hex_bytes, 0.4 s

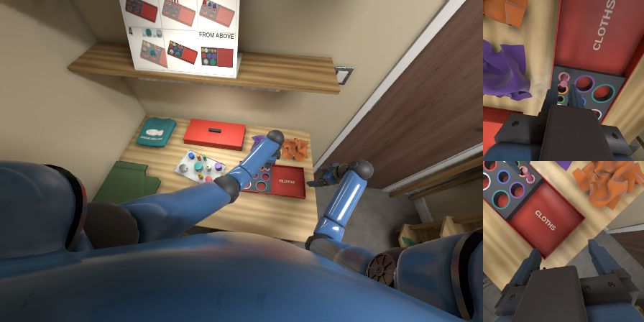R 367 729 335, -31 91 29, 68 0 73, 94. L 148 777 438, 1 100 0, -14 0 -99, 23. Base. Camera 856, 0 86 51, 100 0 0

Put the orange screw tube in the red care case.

80080080080080080000043A7E07B4808804801B98800800800
